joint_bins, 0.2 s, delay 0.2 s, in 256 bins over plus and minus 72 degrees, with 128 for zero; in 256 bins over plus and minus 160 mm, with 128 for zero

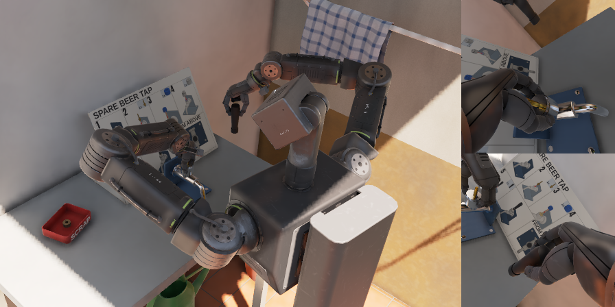R joints -49 121 55 104 108 -49 1, 534 -236 220, 0 0 -100, 79 61 0, 20, tips 14 22 104, 21 56 105, 4 55 105, -9 36 47, -19 35 43. L joints 112 23 -118 104 85 -34 32, 503 -28 117, 0 1 -100, -58 81 1, 31, tips 16 -17 104, 20 -61 105, 4 -60 105, -8 -34 50, -18 -33 46. Torso joints 695. Base. Camera -521 727 1130, 59 -54 -60, -63 -77 6

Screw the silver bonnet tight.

128 128 128 128 128 128 128 17 128 128 128 128 128 128 128 128 128 128 128 128 128 128 128 119 128 138 119 142 116 94 51 127 128 128 128 128 128 128 127 129 128 128 127 128 128 128 128 128 128 128
